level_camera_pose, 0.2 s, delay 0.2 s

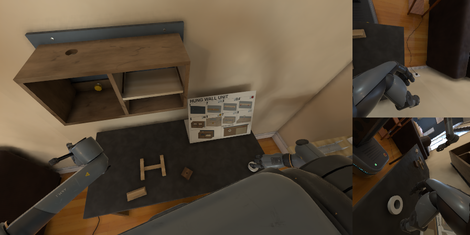R 454 793 279, -7 91 41, -100 -4 -7, 44, tips 17 5 123, 27 88 125, 6 44 75, -13 40 66. L -460 602 267, -79 24 56, -5 -94 34, 36, tips 17 -20 124, 26 -73 124, 6 -73 124, -13 -40 67. Base. Head -21 54. Camera 868, 0 80 59, 100 0 0
R613698320493591541400496493044t500500500i500500500m500500500r500500500 L385651317421524556495406534036t500500500i500500500m500500500r500500500 B500500500 E500500

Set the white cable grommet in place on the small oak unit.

R612702319493591541400495493044i500499500m500500499 L385650317421524556495406534036t500501500i500501500
